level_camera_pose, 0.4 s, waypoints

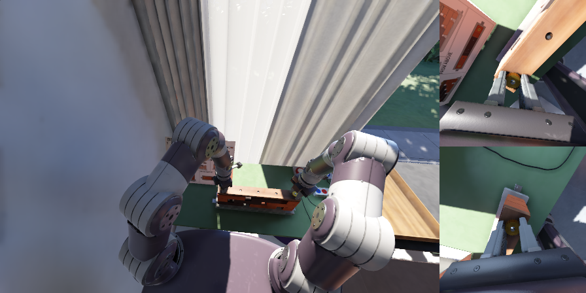R 376 716 329, 0 100 0, 43 0 -90, 27. L 17 715 363, 0 100 0, 38 0 -93, 27. Base. Camera 898, 0 74 67, 100 0 0
R594679332500600500543500410027 L504679341500600500538500407027 B500500500

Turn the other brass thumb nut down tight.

R594679332500600500449500414001 L504679341500600500445500417000
